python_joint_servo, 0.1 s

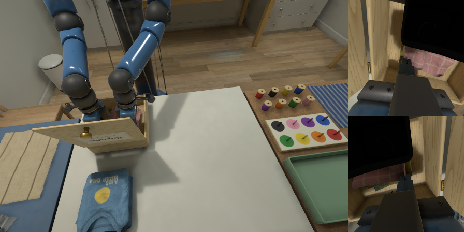R joints -13 9 79 1 -79 -78, 508 -115 47, 14 6 -99, 99 0 14, 3. L joints -27 16 69 -1 -76 -63, 508 -1 47, 14 -6 -99, -99 0 -14, 2. Torso joints 788. Base. Camera 881 145 609, -58 4 -81, 12 99 -4
right.servo_j([-0.220, 0.150, 1.374, 0.024, -1.376, -1.360])
right.gripper.move(0.003)
left.servo_j([-0.474, 0.271, 1.212, -0.011, -1.331, -1.095])
left.gripper.move(0.002)
torso.move(0.788)
base.move(0.000, 0.000, 0.000)

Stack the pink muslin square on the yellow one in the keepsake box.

right.servo_j([-0.222, 0.151, 1.375, 0.024, -1.378, -1.358])
right.gripper.move(0.016)
left.servo_j([-0.473, 0.270, 1.210, -0.011, -1.330, -1.097])
left.gripper.move(0.016)
